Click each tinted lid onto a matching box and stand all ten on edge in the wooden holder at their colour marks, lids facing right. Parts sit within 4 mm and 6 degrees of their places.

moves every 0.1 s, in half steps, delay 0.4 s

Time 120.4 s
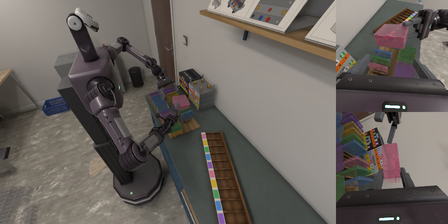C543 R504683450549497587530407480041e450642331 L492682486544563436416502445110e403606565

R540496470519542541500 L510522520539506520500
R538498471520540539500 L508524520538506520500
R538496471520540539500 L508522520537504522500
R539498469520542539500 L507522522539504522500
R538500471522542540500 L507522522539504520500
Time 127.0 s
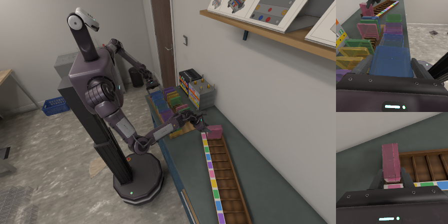C543 R554717423571570500500500400041e446668364 L455709524538548421408508462098e379611567

L500498494
hold
hold
hold
R497500497500500500510 L499512497
R497500497500500500504 L501524498
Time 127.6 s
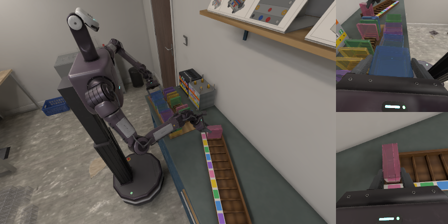C543 R554717423571570500500500400041e446668364 L455709523538548421408508462098e379611567

R499500497 L499524497499500497500
L500516500
L501508503500498500500
L504502508
L502502507495500502500
R497496497 L501506503488502504500
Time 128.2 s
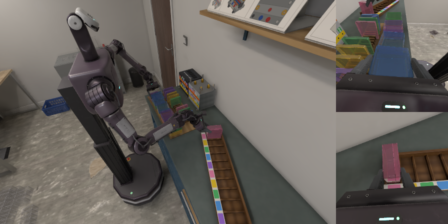C543 R553717423571570500500500400043e446668364 L455714524538547420408509462098e382614567

R486484497 L500510500485500505500
R471472498 L498512499487500506500
R454458498499496496500 L496506494492500504500
R443448499495490490515 L495502490
R440448502489478477500 L494508492502500501500
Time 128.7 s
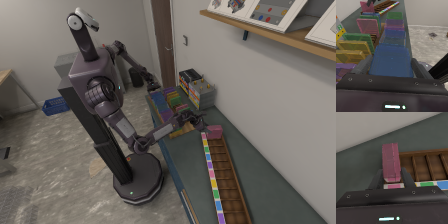C543 R553716423571570500500500400045e445668363 L456716525537543417408504461098e386617566

R440460508482466466500 L498518495504500501500
R443472510479462463500 L499524497506500502500
R449476512480462461500 L498528499508500503500
R452480515481460459500 L497532501509500503500
R454482515481460459500 L498532499
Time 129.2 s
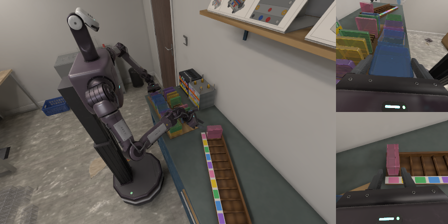C543 R539704424579561506512493401046e443662347 L456718525536540415408500461098e388620566

R456484516480460461500
R457484519480460461500 L497526501
R455486518481462459500 L498504499502498501500
R453486517481462459500 L496480499499498497500
R451484519480460461500 L496460499
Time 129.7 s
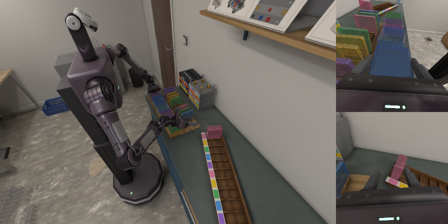C543 R525698427590532529540465415060e442654336 L456719524535541416408500461098e389621565

R448482515480460461500 L497442497
R445484512481460459500 L496420494498500499500
R445488512481460459500 L501400490498498499500
R444490514480460461500 L520394469500494500500
R445488517480460461500 L539402444500492500500
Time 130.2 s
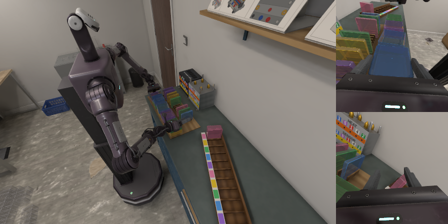C543 R512694432581508558548433443060e441648330 L456714525536540416408500461098e384616567

R444490520480460461500 L557432418500488500500
R443492524482460462500 L569462402500486500500
R442492532482460462500 L574482393498484499500e561512507
R447492543482462462500 L574490393498484499500
R459494555482466466500e535490515 L570492400500486500500
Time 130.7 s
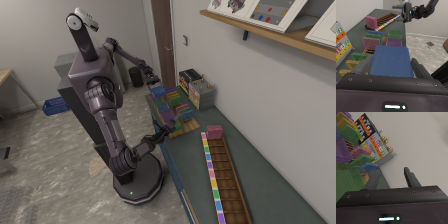C543 R497691437554496584532409475060e443641326 L462689516541540418410501456098e372607567

R474496561485474476500e538500524 L558496410500488500500
R491498556492486487500 L544496431501492498500
R499500544 L529498453
R500498523 L513498475500498500500
R498498506
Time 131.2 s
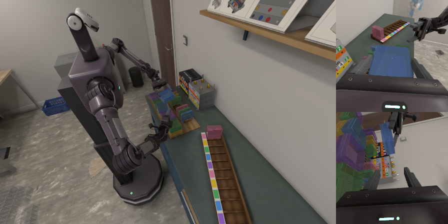C543 R484689449521499598504400498060e451637328 L482685488551540424417500444098e391612567

hold
hold
hold
hold
R499500497 L498500499
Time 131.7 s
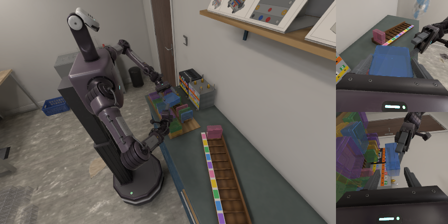C543 R484689457517500599500400500060e453640331 L487684479553540426419500442098e396614566

R499502497 L497502501
R499502497
hold
hold
R501498520
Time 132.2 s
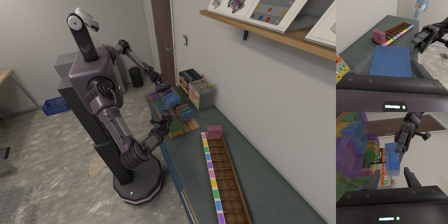C543 R484689457517500599500400500060e453640331 L487684479553540426419500442098e396614566

R506498543500498500500
R509498552 L498498499
R508500548500500500477
R503498529
hold
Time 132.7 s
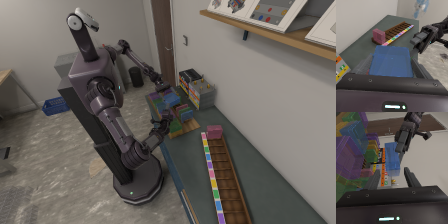C543 R485690461516500599500400500060e454642334 L487685479553540426419500442098e396614566

hold
hold
hold
L500496500498500499512
hold
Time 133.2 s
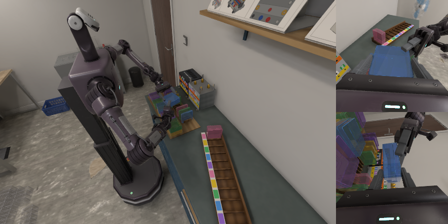C543 R486689468516500599500400500042e456645339 L487685480553540426419500442098e396614566

R499502497500500500506 L498496499
R497502497
R497502497
hold
R499498496
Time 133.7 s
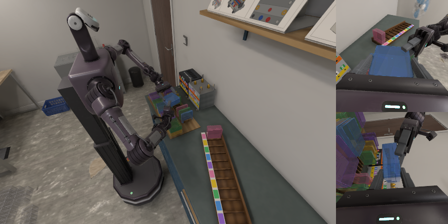C543 R487689468516500599500400500041e456645339 L488685480553540426419500442099e397614566

R510492483 L498490499
R524486464 L498480499
R537480439504506506500 L497468503504500501500
R547478417508514513500 L497464509508502503500
R552478397512522521500 L496474530514502507500
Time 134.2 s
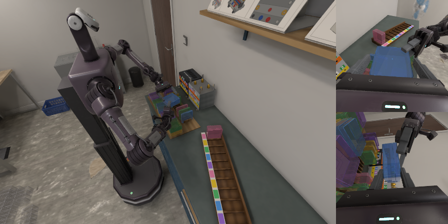C543 R488689465517500599500400500041e456645338 L488683480554540425419500442110e396614566

R552482389514526526500e469464457 L495490549521502512500
R549484388517530529500 L493506561526504516500
R544488388518534532500 L494518564530504517500
R542492390518536534500 L495524562532504518500
R541492391517536536500 L492524559532504518500
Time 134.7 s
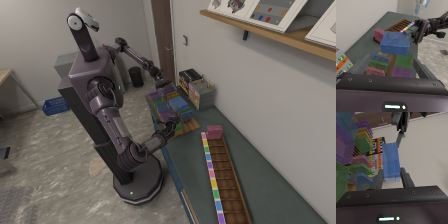C543 R500684443531496595515401491041e449635326 L487677486550550430418502443110e391608567

R538494393519536536500 L492522557532504518500
R538494395521538537500 L493520555534504518500e537476496
R537496396519538536500 L493520555534504518500
R537496396519538536500 L493520555534504518500
R534498398521538537500 L489520554533504520500
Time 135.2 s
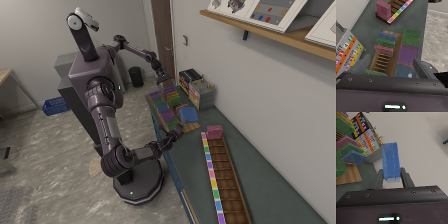C543 R512682412562498579539414467041e441626318 L486683503537576447415504447110e393604567

R533498397521538537500 L491518554535504521500
R530498398519538536500 L491518554536504519500
R531498396518538538500 L493518555534504518500
R531498396518538538500 L491518556534504518500
R529498396519538536500 L490516558534504518500e556482473
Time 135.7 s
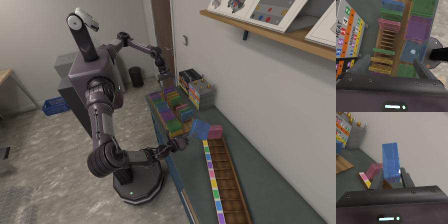C543 R523681383584512552548440436041e437612313 L484689519519594473412504452110e405598565

R527500395519538536500 L491516561534504518500e558482470
R528500393519536536500e478452501 L491518561534504518500
R529496389517536536500 L491522561532504518500
R529496389517536536500 L491526561530504517500
R530500387518534534500 L492530557529504515500
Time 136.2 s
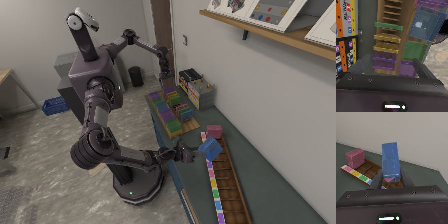C543 R532682351589540522534472410041e434594312 L482694536500600508410503457110e419594558

R530504387516530531500 L493536549525504513500
R533514397514526526500 L494538534517502510500
R535526415510522520500 L495538520513502507500
R531534449506514513500 L497532509
R521534482504508508500 L497524503
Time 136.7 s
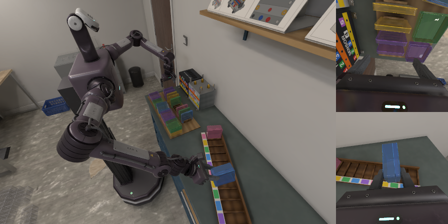C543 R541682323578562505512494401041e430588312 L481702550487594532408501461110e432597550

R509518499 L495512502
hold
R495496502
hold
L498500499
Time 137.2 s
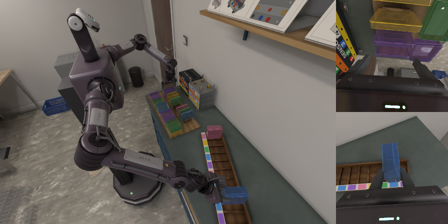C543 R549690310570571501500501400041e435599312 L481710552484591537408500462110e436602547

hold
hold
R497494503
hold
hold
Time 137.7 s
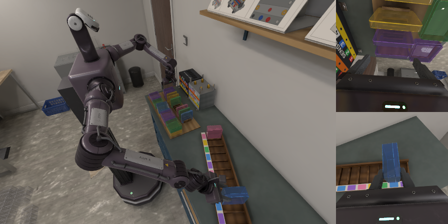C543 R548690310570571500500501400041e435599312 L481710552485592537408500462110e436602547

hold
hold
L497512501496500499500
L497528501494498498500
L497546503494498498500
L497554503
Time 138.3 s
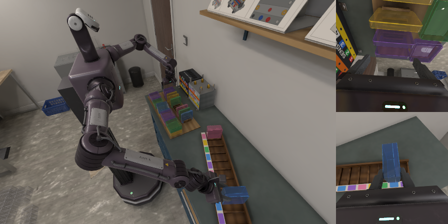C543 R548690310570571500500500400041e435599312 L481710553485592537408500462110e436602547

L494548504e505540491
L497534503501500498479
L497518503
hold
hold
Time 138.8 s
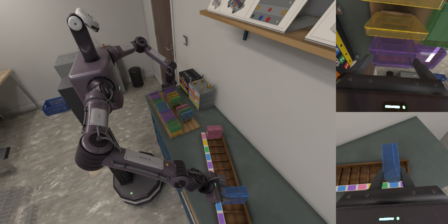C543 R548690310570571500500500400041e435599312 L480720553485593534408499461110e436609546

hold
hold
R497500503 L497496501
R503510503 L497478501
R509522503499498497500 L497454501
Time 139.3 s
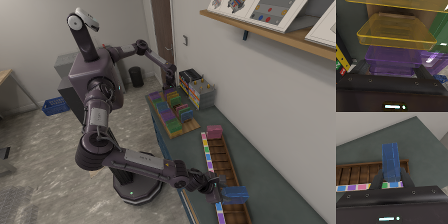C543 R548690310570571500500501400041e435599312 L480724553486593534408500461098e436611546

R510538501 L497424501
R508552501 L496402501498500499500
R504558501 L497390503487500495500
R501558503 L493396508474502489500e431444545
R501548504 L474428514458502481500
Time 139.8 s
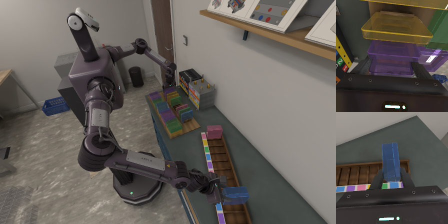C543 R550694310571570501501500400041e437604313 L480717553486593534408500461098e434605549

R501536504 L454466515447502475500
R505522504 L444490514442502471500
R508514503 L442502509442502471500
R506514500 L440510502442502471500
R503520499 L437514497442502473500
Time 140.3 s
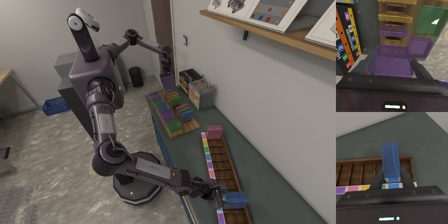C543 R552710310571570501501500400041e441616315 L477692555497599511408502462098e408596564

R498518499 L434522495442502473500
R496512499 L431532492444502472500
R496508501 L434544489448502473500
L441554487449500476500
L455556488460500481500
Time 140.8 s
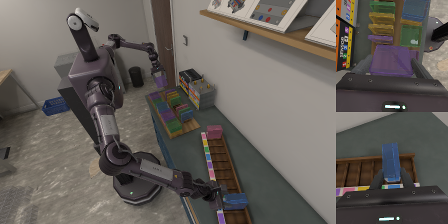C543 R554715311571570501501500400041e443621317 L461694556523587457408505462098e376604567

L472554490471502485500
L481552487477502487500
L487550489486500493500
L493546495
L499528497
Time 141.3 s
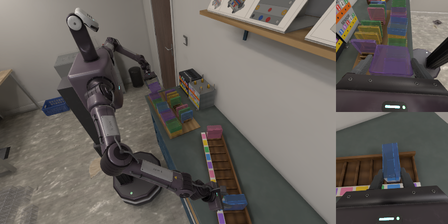C543 R554717311571570501501500400041e444622318 L446708553538554425409508460098e377610567

L501510498
hold
hold
hold
hold
